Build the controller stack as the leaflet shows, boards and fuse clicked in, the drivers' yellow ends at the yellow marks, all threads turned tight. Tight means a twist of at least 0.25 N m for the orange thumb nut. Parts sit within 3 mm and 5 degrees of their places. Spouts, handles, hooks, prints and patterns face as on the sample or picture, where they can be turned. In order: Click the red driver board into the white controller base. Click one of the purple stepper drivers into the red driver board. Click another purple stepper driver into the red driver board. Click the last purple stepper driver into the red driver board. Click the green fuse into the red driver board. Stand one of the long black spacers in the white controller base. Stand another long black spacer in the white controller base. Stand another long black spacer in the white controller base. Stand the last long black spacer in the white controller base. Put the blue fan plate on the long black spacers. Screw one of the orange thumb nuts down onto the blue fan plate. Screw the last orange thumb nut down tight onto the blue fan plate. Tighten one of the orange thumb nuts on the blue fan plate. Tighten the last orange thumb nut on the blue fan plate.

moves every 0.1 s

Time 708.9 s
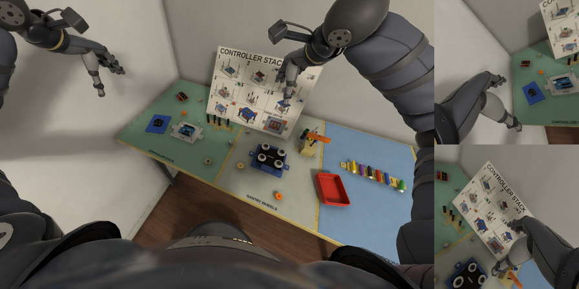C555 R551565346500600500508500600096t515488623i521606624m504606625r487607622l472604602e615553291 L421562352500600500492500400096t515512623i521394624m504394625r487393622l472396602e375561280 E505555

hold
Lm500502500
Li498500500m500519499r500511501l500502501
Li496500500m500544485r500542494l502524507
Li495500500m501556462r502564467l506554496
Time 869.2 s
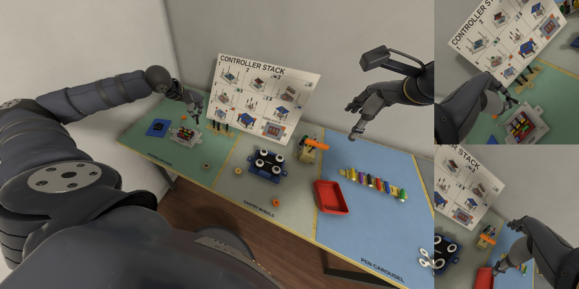C553 R591566319500600500545500589096t515488623i521606624m504606625r487607622l472604602e630554244 L480603364501600500434500425000t515464625i516442626m507456564r490458557l478459552e391560312 E527553

L499505499
L500505500
L500506500
L500508500
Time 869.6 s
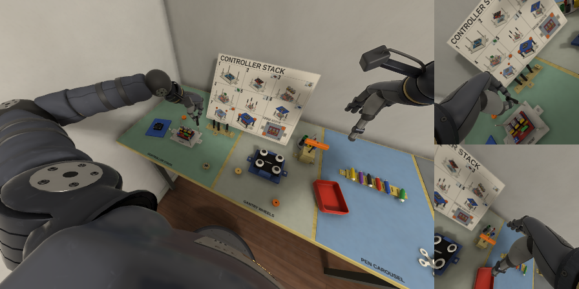C553 R591566319500600500545500589096t515488623i521606624m504606625r487607622l472604602e630554244 L480605364501600501434502425000t515464625i516442626m507456564r490458557l478459552e390560311 E527553

L500513500
L500518500
L500524500
L500527500
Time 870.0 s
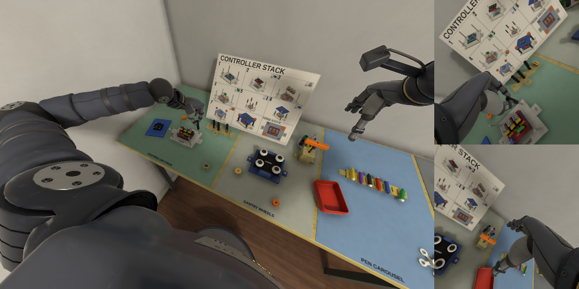C553 R591566319500600500545500589096t515488623i521606624m504606625r487607622l472604602e630554244 L480613364501600501434501425000t515464625i516442626m507456564r490458557l478459552e390561311 E527553

L500522500
L500515499
L500508499
L500504500
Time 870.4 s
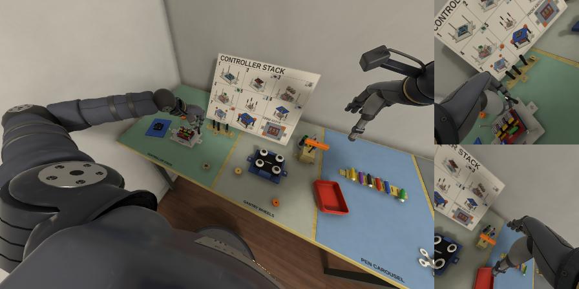C553 R591566319500600500545500589096t515488623i521606624m504606625r487607622l472604602e630554244 L480620364501600501434501425000t515464625i516442626m507456564r490458557l478459552e391563311 E527553

hold
hold
hold
L500500500t501495499i501504499
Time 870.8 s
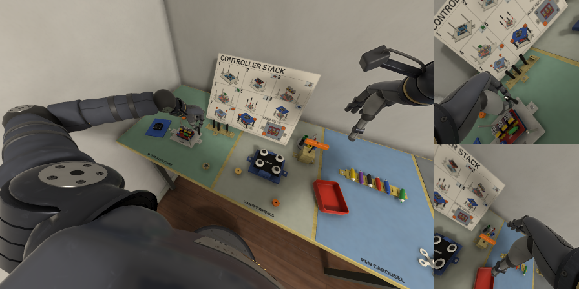C553 R591566319500600500545500589096t515488623i521606624m504606625r487607622l472604602e630554244 L480620364501600501434501425000t515464625i516442626m507456564r490458557l478459552e391563311 E527553

Lt499500500i500501500
L500496500t500501500i500498500
L500489500t500503500i499497500
L503481501500499500500t500504500i499496500
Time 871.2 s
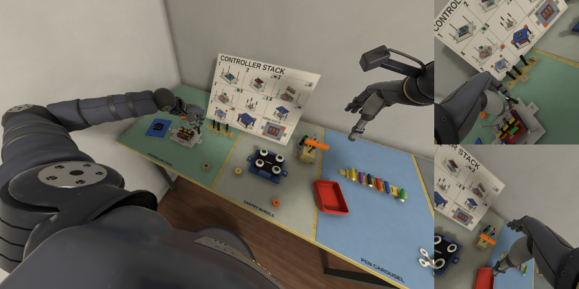C553 R591566319500600500545500589096t515488623i521606624m504606625r487607622l472604602e630554244 L480618364501600501434502425003t515466625i516440626m507456564r490458557l478459552e391563311 E527553

L507477504500498500500t500507499i499494499m500500502r500500502l500500502
L516478510499497500500t501505499
L525481515499496501500t501503499m500501507r500502506l501502505
L532488519500496501500i500499500r500501505e533515528
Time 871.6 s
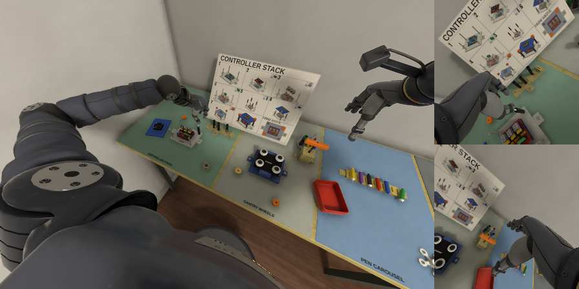C553 R591566319500600500545500589096t515488623i521606624m504606625r487607622l472604602e630554244 L485610367501600501436501423011t515472624i515435625m507456566r490458559l478459554e397566317 E527553

L534495520500496500500t500499500m499499504r500500504l500500503
L527505516500496500500m499500502r500500502l500500502
L517512510500497500500m500500502r500500502l500500502
L507514505m500500503
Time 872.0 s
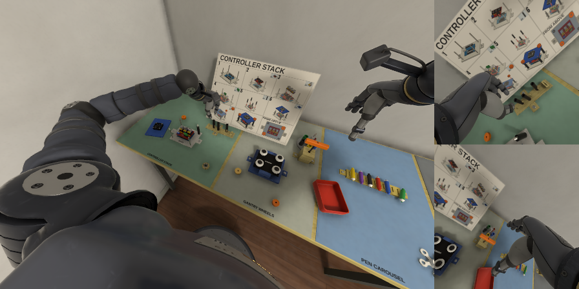C553 R591566319500600500545500589096t515488623i521606624m504606625r487607622l472604602e630554244 L497610375500600500441500419011t515471624i515434625m506457572r490459564l478461558e408571325 E527553

L502512501r500500502
L500507499500500500500m500500502
hold
L500500500
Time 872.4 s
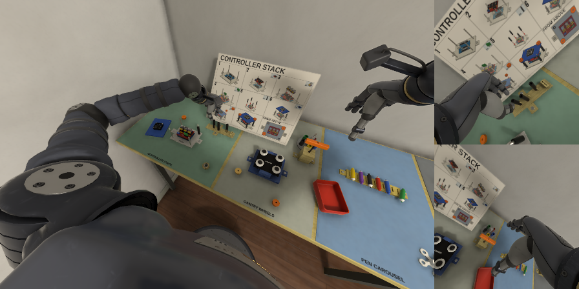C553 R591566319500600500545500589096t515488623i521606624m504606625r487607622l472604602e630554244 L498614375500600500441500419011t515471624i515435625m506457574r490459566l478461559e409573325 E527553

hold
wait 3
L500501500
L500503500
L499507500
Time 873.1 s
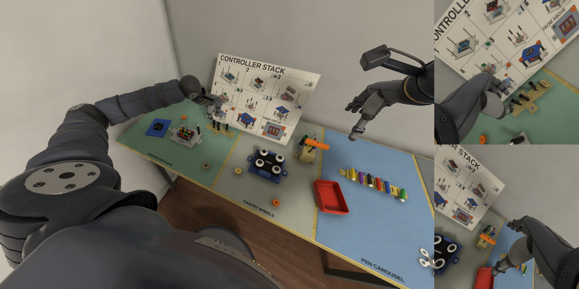C553 R591566319500600500545500589096t515488623i521606624m504606625r487607622l472604602e630554244 L498615375500600500441500419011t515471624i515435625m506457574r490459566l478461559e409573325 E527553

L499511500
L500512500
L500511500
L500508500
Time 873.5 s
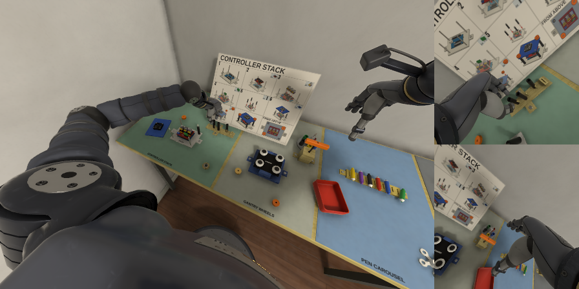C553 R591566319500600500545500589096t515488623i521606624m504606625r487607622l472604602e630554244 L498619375500600500441500419011t515471624i515435625m506457574r490459566l478461559e409574325 E527553

L500505500
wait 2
L500500500
hold
Lt500496500i500503500
Li500504500
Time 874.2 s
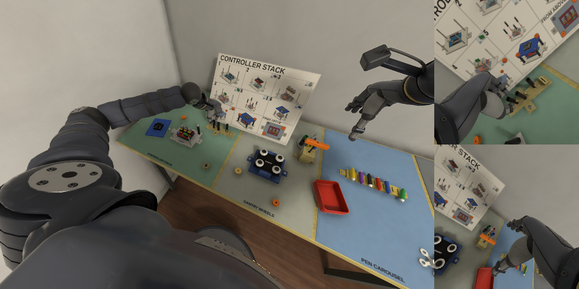C553 R591566319500600500545500589096t515488623i521606624m504606625r487607622l472604602e630554244 L498620376500600500441500419010t515471624i515435625m506457574r490459566l478461559e409575324 E527553

Lt500496500i500504500
Lt500496500i501504500
Lt500496500i501504500
Lt500496500i501504500
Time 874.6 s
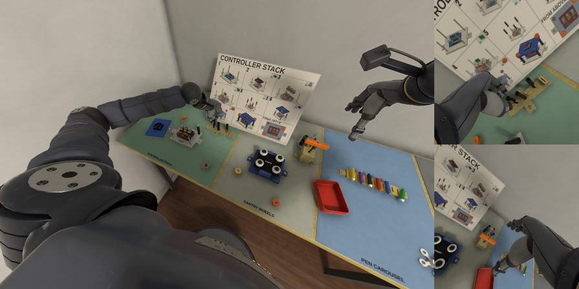C553 R591566319500600500545500589096t515488623i521606624m504606625r487607622l472604602e630554244 L498620376500600500441500419002t515466624i516440625m506457574r490459566l478461559e409575324 E527553

Lt500496500i500505500
Lt500497499i500503499m500500499r500500499
Lt501493497i501506497m500500497r500500497l501500498
hold
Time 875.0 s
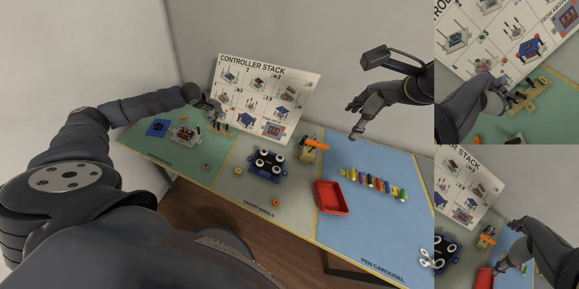C553 R591566319500600500545500589096t515488623i521606624m504606625r487607622l472604602e630554244 L498620376500600500441500419001t515465624i516441625m506457573r490459565l478461559e409575325 E527553

L500499500t501491498i501508498m500500497r500500497l501499497
L500495500m500500497r500500497
L500489500m500500497l501500498
L499479500t500493498m500500497r500500497l500500498
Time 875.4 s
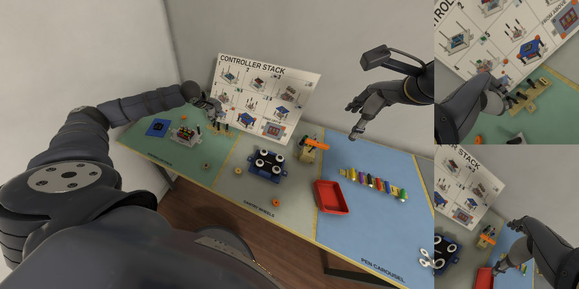C553 R591566319500600500545500589096t515488623i521606624m504606625r487607622l472604602e630554244 L498618376500600500441500419000t515464625i516441626m507456570r490459562l479460556e409574325 E527553

L496471500
L487467500500502500500m500500497r500499497l500500498
L477468500500503500500
L465472500500503500500t501492498m500500497r500499498l500499498
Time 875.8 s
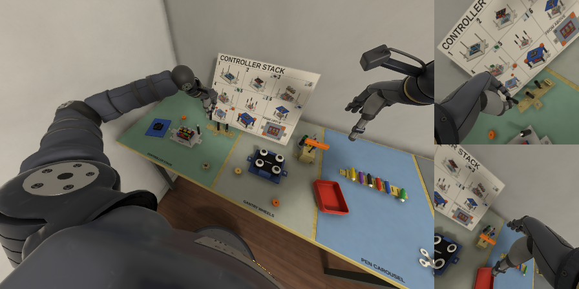C553 R591566319500600500545500589096t515488623i521606624m504606625r487607622l472604602e630554244 L492605376500600500439500420000t515464625i516442626m507456566r490459559l479460553e404569324 E527553

L456478500500503500500
L452484500500503500500
L451489500499503500500
L453493501499503500500
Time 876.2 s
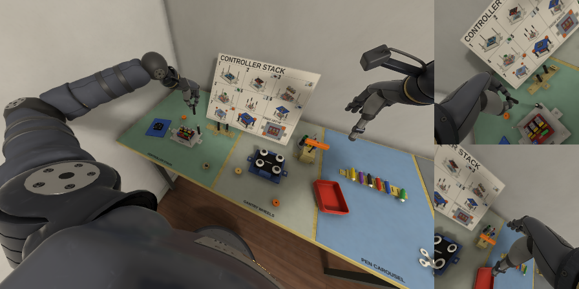C553 R591566319500600500545500589096t515488623i521606624m504606625r487607622l472604602e630554244 L473598376500600500436500423000t515464625i516442626m507456565r490458558l478459552e391559313 E527553

L457498501500503500500
L467505501
L477510501500501500500
L489512500
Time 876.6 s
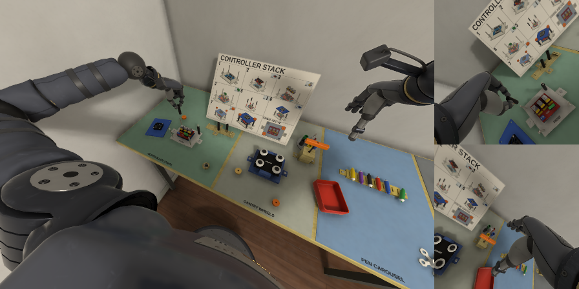C553 R591566319500600500545500589096t515488623i521606624m504606625r487607622l472604602e630554244 L459599376500600500434501425000t515464625i516442626m507456565r490458558l478459552e384551304 E527553

L496512500
L500508500
hold
hold
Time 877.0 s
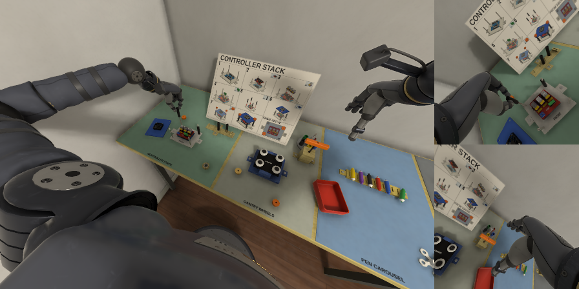C553 R591566319500600500545500589096t515488623i521606624m504606625r487607622l472604602e630554244 L457603376500600500434500425000t515464625i516442626m507456565r490458558l478459552e383551303 E527553

hold
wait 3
L500501499500500499500
L499503498
L499504499500500499500t502492498m500499500r500499499
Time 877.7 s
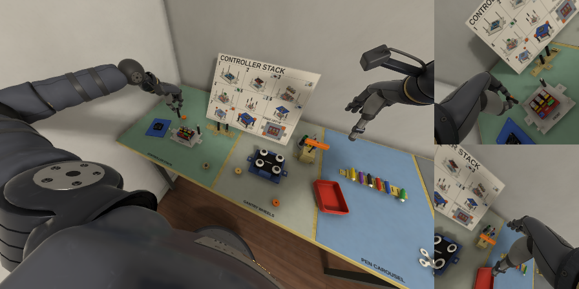C553 R591566319500600500545500589096t515488623i521606624m504606625r487607622l472604602e630554244 L457603376501600500434501425000t515464625i516442626m507456565r490458558l478459552e383551302 E527553

L500505499
L500506500
L500508500
L500513500
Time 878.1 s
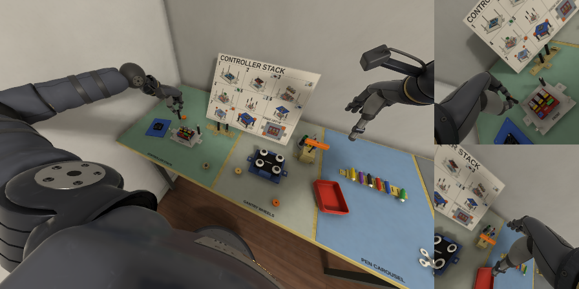C553 R591566319500600500545500589096t515488623i521606624m504606625r487607622l472604602e630554244 L457606376502600500434501425000t515464625i516442626m507455565r490458557l478459552e383551302 E527553

L500518500
L500524500
L500527500
L500523500
